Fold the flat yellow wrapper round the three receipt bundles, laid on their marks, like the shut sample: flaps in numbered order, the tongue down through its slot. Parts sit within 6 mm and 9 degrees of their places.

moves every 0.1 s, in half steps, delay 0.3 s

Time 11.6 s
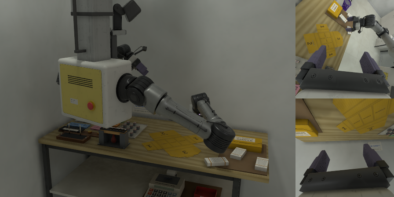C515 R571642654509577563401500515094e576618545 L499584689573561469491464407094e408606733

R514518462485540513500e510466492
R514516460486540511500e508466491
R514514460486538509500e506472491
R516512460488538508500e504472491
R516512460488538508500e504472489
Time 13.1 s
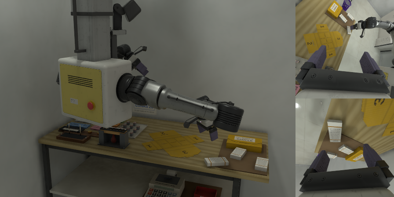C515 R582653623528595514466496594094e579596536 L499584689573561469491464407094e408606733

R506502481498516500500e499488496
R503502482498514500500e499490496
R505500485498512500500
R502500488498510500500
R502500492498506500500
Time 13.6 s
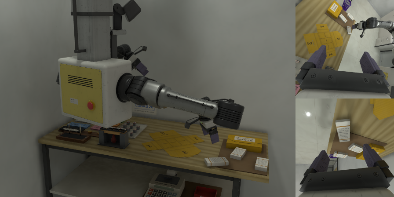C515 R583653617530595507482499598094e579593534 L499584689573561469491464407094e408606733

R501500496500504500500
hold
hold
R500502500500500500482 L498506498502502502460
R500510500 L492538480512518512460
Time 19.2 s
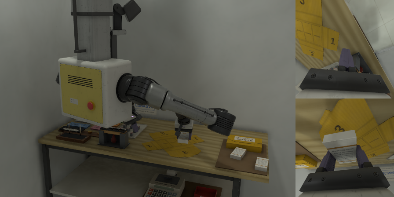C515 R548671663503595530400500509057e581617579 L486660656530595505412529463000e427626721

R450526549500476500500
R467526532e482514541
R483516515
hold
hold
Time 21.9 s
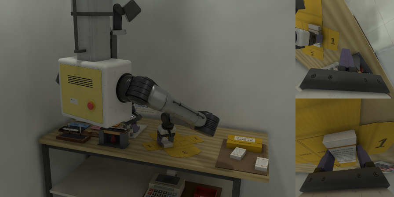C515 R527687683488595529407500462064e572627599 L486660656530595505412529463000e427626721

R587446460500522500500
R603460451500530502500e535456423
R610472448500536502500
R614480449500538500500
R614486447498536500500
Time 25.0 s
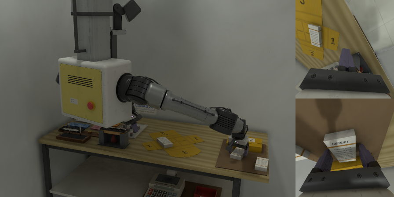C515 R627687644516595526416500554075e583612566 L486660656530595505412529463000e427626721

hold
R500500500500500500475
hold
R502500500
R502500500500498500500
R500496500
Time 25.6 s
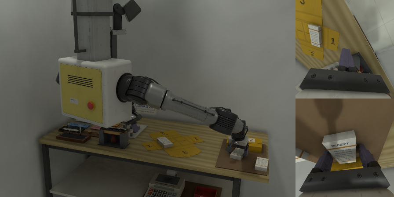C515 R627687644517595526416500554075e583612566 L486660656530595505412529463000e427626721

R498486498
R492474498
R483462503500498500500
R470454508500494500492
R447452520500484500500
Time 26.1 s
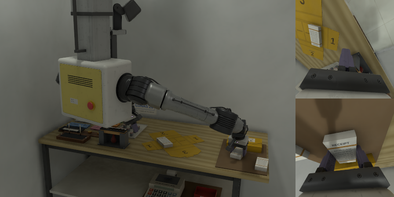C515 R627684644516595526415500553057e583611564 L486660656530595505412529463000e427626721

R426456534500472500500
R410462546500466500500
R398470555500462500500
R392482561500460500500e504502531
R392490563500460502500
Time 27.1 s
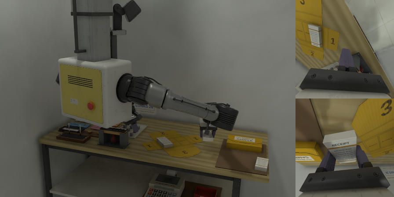C515 R581669668500595531400500499057e584610573 L486660656530595505412529463000e427626721

R399518560500464502500e481522578
R410520554500472502500e478522569
R426522545500484500500e478522559
R447522532500492500500
R465522522
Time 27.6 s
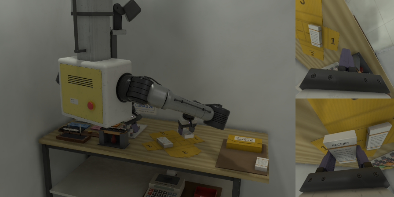C515 R553674684489595529406500466057e579616593 L486660656530595505412529463000e427626721

R484514511
hold
hold
hold
R500522500502500500500
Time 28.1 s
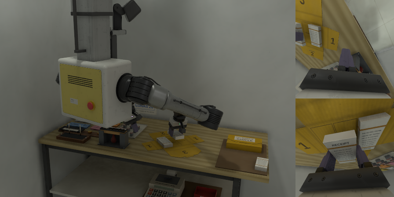C515 R544678689488595528407500463057e576620600 L486660656530595505412529463000e427626721

R500544500
R500544500
R500530500
R500518500
R500510500502500498500
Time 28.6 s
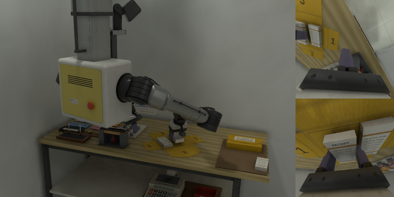C515 R544685689488595529407500462057e574623600 L486660656530595505412529463000e427626721

hold
hold
R500500500
hold
R500500500500500500510
R500500500500500500507
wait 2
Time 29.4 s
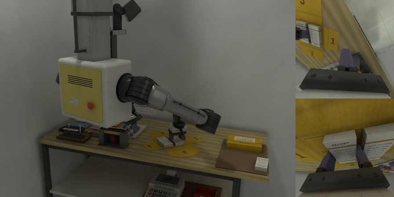C515 R544688689489595530407501463057e574625600 L486660656530595505412529463000e427626721

hold
R500496500
R500488500
R500472500
R505456497
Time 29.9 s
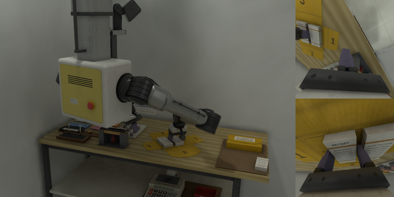C515 R544687689489595530407501463064e574625600 L486660656530595505412529463000e427626721

R533446476500506500500
R563446449500510500500
R583458431500516500500e536456421
R592470424500522500500
R594478425500526502500
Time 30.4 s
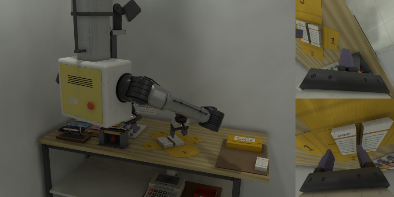C515 R551676684490595530406501466064e579619592 L486660656530595505412529463000e427626721

R595484423500526502500
R595486421498524500500
R597488421498524500500
R597490423500526500500
R597492423500526500500
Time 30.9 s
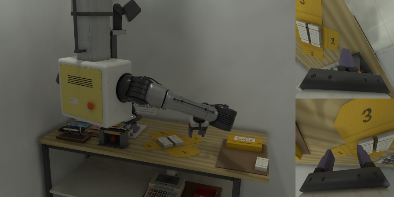C515 R577669663497595531401500488064e584609568 L486660656530595505412529463000e427626721

R597492423500524500500
R597494421500524500500e495466444
R597496421500524500500
R597496421500526500500
R595498421500526500500
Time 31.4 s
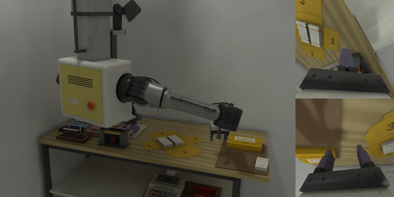C515 R604667641504595531401500512064e583601551 L486660656530595505412529463000e427626721

R595502421498524500500
R594502425498524498500
R589504428500522498500
R573508439500512500500
R559510450
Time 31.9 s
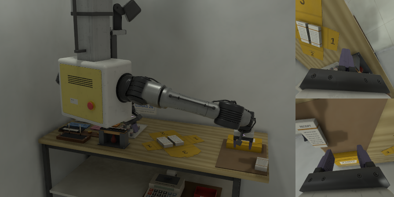C515 R630667620511595529406500535064e582597542 L486660656530595505412529463000e427626721

R543512466
R529516477
R514510489
hold
R500500500
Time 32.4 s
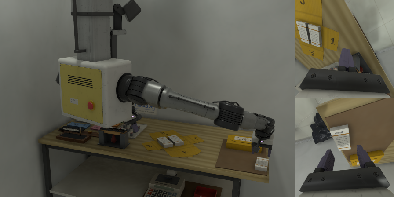C515 R645670607512595529408500540064e582598543 L486660656530595505412529463000e427626721

hold
hold
R507532518500502500511
R516562534e509538557
R513570537500502500500e508540563
R511556527
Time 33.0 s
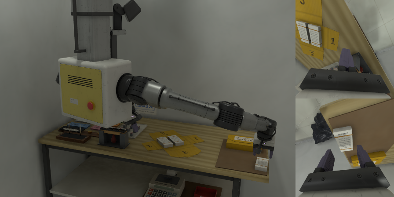C515 R647673608513595529409500541064e582600546 L486660656530595505412529463000e427626721

R506542511
R502526502 L500500498
hold
hold
R502500500
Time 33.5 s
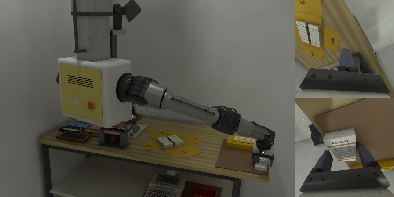C515 R649687614513595528409500542075e583609557 L486660656530595505412529463000e427626721

hold
hold
R498500500500500500475
hold
hold
R500498500 L500502502
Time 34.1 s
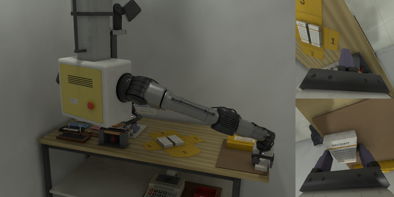C515 R649687614513595528409500541075e583609557 L486660656530595505412529463000e427626721

R498484500 L504508509499500504500
R491470502 L509516516499500506500
R480458510 L512520521498500508500
R467452522500496500492 L511524525498500510500
R445454544500486500500 L511528527500500510500
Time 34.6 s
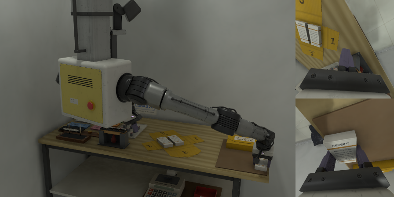C515 R648685614513595528409500541057e583607555 L487661657528596504411528463000e426625721

R424458565500478502500 L513532529500500512500
R411464578500474502500 L513534529498500512500
R407474588500472500500 L513534527498500512500
R404482593500470500500e508502532 L510534524498500512500
R402488593500470502500e508508542 L510530520498500510500
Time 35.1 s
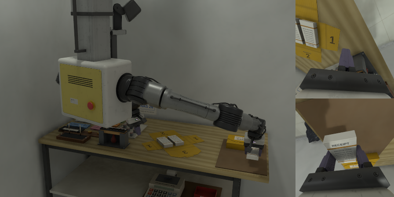C515 R634673625510595529405500531057e583601550 L490669664518598503409518463000e425625722

R404492593500470502500e507514550 L509528518498500510500
R405498591502470500500e505518558 L505526515500500508500
R404500593502470500500e502520562 L504524511501500506500
R405504591500472500500e500524573 L504522509499500506500
R406506594500472500500e496524581 L503520507499500506500
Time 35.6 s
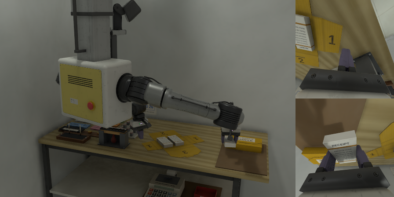C515 R608669650501595531400500503057e585604562 L493678670508600501408508463000e426626721

R408508594500470500500 L501518504499500506500
R407514592500470500500 L502518502499500506500
R409516590500472500500 L500516502
R419518582500480500500
R431518572502490500500e477514575 L500502500
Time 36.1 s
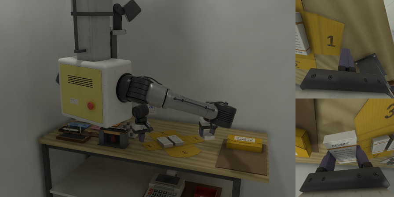C515 R579671678492595529404500472057e583611584 L494684672502600500407502463000e427628720

R449522553e479514557
R467520534500498500500
R483514515 L500500500
hold
hold
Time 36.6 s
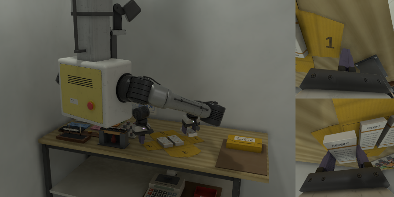C515 R562677696488595529407500463057e577616603 L494685672501600500407501463000e427628720

hold
R500526500 L500518500500500502500
R500548502 L500534500
R498548500502502500500 L500534500
R500534498 L502522500
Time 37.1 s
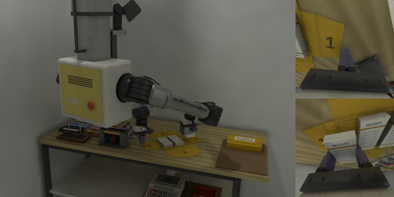C515 R561678696488595529407500462057e576618604 L494685672501600500407501463000e427629719

R502520500500500500500 L506510501
R502510500 L507504503
hold
hold
R502502498500500500510
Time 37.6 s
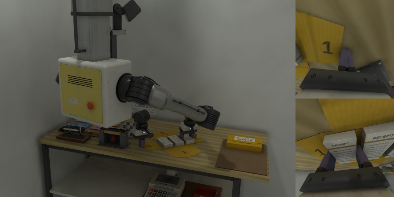C515 R561688696488595529407500463057e573622604 L494691672500600500407500463000e427630718

R502502498500500500507
hold
hold
R504500501
hold
R504496501497498507500
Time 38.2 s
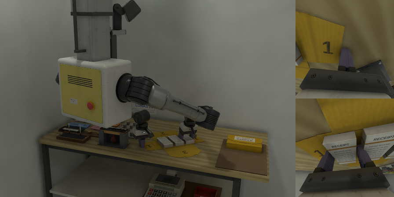C515 R561688696488595529407500463064e573622604 L494691673500600500407500463000e428630718

R504492499492494521500
R504490499488490528500
R506490499488488532500
R504488499488488530500
R500490498491490527500
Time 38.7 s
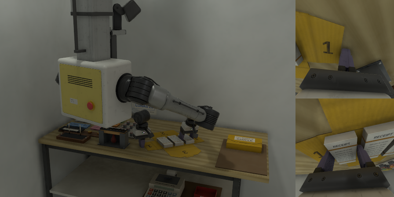C515 R561687696475594523410486459064e573622606 L494691673500600500407500463000e428630718

R493494495492494519500
R482498490496498509500
R474500489 L506504501
R474502489
R480502490
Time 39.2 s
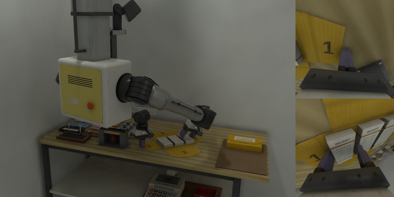C515 R559685695454588513418464455064e570623610 L494691673500600500407500463000e428630718

R487502493
R500494500e504492503
R515484507
R523480509
hold
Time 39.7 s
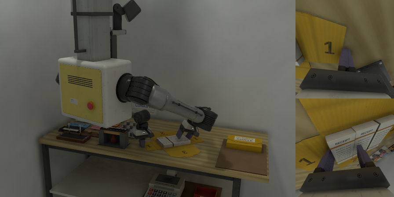C515 R555685693454588513418464455064e571623608 L494691673500600500407500463000e428630718

hold
R502500498
hold
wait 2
R504500501
hold
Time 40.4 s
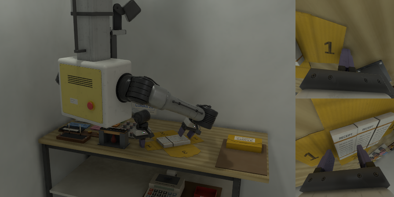C515 R558682694454588513418464455064e572622609 L494691673500600500407500463000e428630718

hold
R502498498
hold
R510498500497500495516
R547492501489502471500
R586484500482506448500
R595490496480506445500
R578506489483504454500
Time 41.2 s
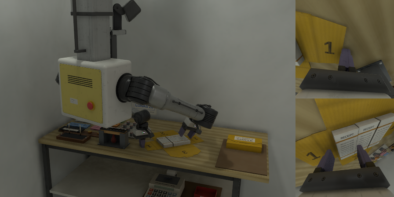C515 R562682694462592510415470457064e572619610 L494691673500600500407500463000e428630718

R553520488487504471500
R532524492494502487500
R515518495
hold
R502500500
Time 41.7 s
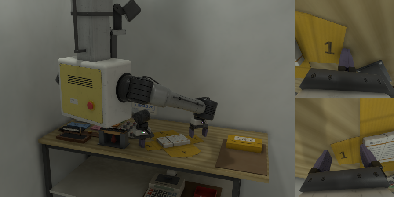C515 R580684692496600499407496463080e572614615 L494691673500600500407500463000e428630718

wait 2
R500518500
R500534500
R500532498
R500518498e497502506
R494506497 L506504499
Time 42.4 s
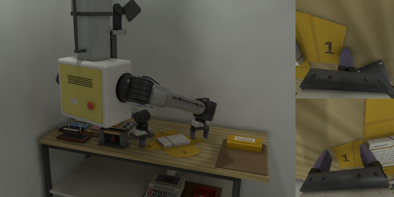C515 R580688692496600498407496463080e571616616 L494691673500600500407500463000e428630718

R489502494 L510502500
hold
R494498497 L508498500
R494492497497498504500 L508494500501498496500
R494488499497498506500 L508488500503498493500
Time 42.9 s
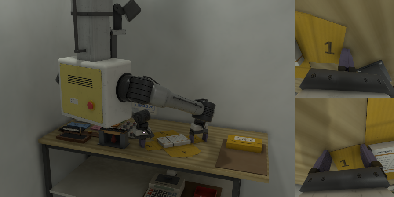C515 R579691691497600499407497463081e571616615 L494691673500600500407500463000e428630718

R492484498496500509500 L508484502504500491500
R490480498495500513500 L509482504504500489500
R488476498495498513500 L511480504505500485500
R484472497493498515500 L513476505508500481500
R480472496493500515500 L519474508508500481500
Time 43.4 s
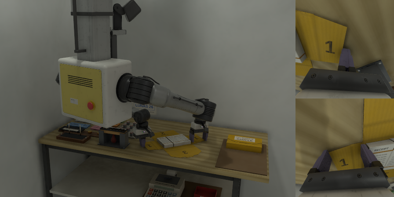C515 R579687691493600497407493463081e571615616 L495689672504600502407504463000e427630718

R482476497495500513500 L519476508505500483500
R504490503499498506500 L498486500500500498500
R527498509501498496500 L474496489495500515500
R524504511501500494500 L476500489495500515500
R511504504 L487502495497500507500
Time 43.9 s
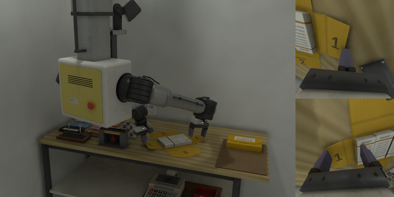C515 R576681690483598493409481463080e572613616 L498683674517598507409518463000e425628720

R504502501 L494504497497500504500
hold
L500500500
hold
hold
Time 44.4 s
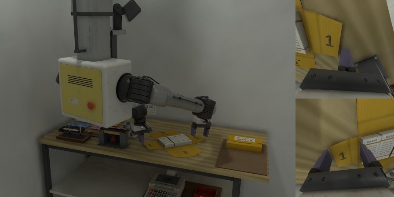C515 R580681692486599493408484463080e571613618 L493683672508600503408508463000e426628720

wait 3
R498502500
hold
R498500500
hold
hold
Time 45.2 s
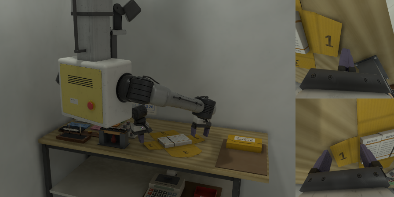C515 R580681692486599493408484463080e571613618 L493683672508600503408508463000e425628720

hold
R500500500500500500513
hold
hold
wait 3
R500510498499500504500 L504512501500500498500
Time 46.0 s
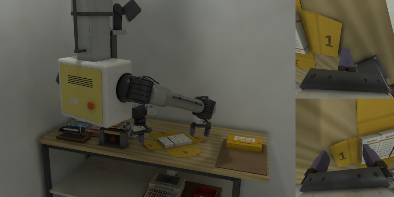C515 R580681692486599493408484463093e571613618 L493683672508600503408508463000e425628720

R503528496498500510500 L508532500503500496500
R503534496498500512500 L508540500503500496500
R498526498 L506530501
R494514499 L507514503500500498500
R489504496500500500500 L513504507501500494500
R489494494 L513496507504500489500
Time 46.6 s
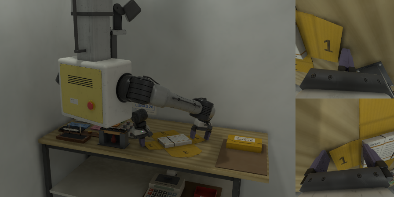C515 R580687691479598492410478463093e568617621 L495690672510599504408511463000e426631718

R493486495 L509486504507500483500
R489478496497500504500 L511476504507500483500
R485468495 L515466505504500489500
R477460491e520478483 L527458509504500489500
R468454488499500506500 L540452514507498483500
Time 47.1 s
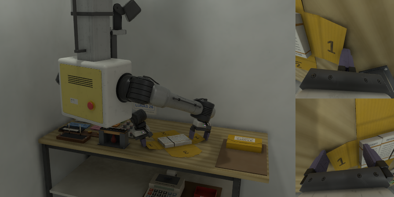C515 R578684690479597492410477464094e570616618 L497687673521597509409522464000e424631719

R458452484500500508500 L549450520506498479500
R451454478503498505500 L557456521501500476500
R448464476507498503500 L557468523497500475500
R446474475509500506500 L553480521495498475500
R449484478507500505500 L547492519494498478500
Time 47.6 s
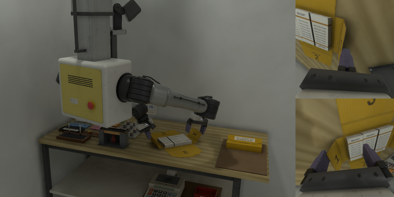C515 R569672687476597493410475463093e576611610 L508676677535593512414537465000e427626721

R455494479504500503500 L540502514495498485500
R468500486504500503500 L526504511496498489500
R485502493502500502500 L511502504
hold
hold
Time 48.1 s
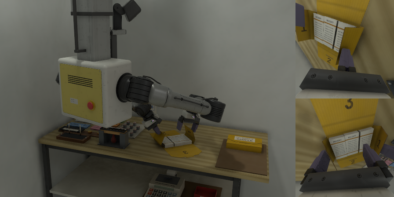C515 R557669681473596499411475462093e579612601 L520674682551586508422550461000e426627720

hold
hold
R485510495505502493500 L521512508499500496500
R470522488511504486500 L542522516499500494500
R466532485511504484500e503508482 L538524514497500493500
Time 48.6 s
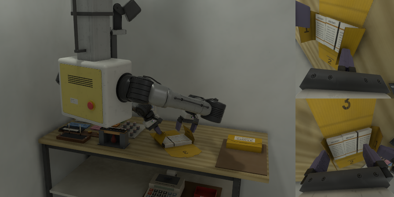C515 R557669681473596499411475462093e579612601 L520674682551586508423550461000e426627720

R467534490511504484500 L527520509498502491500
R473536493513504484500 L515516505498502491500
R479538494511504486500 L506514503498500491500
R487532495508502489500 L500510500497500493500
R492524498505502493500
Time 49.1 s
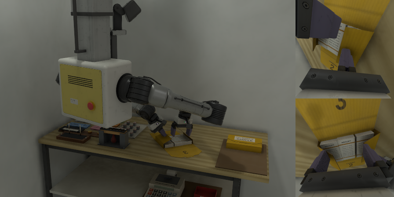C515 R549677678488599510407492463093e579615597 L528679685557582506426554461000e429630718

R498518498503502494500 L500500500
R501516496 L500496502
L494474509500496500500e498482512
L488452520499488504500
L489450545497464516500
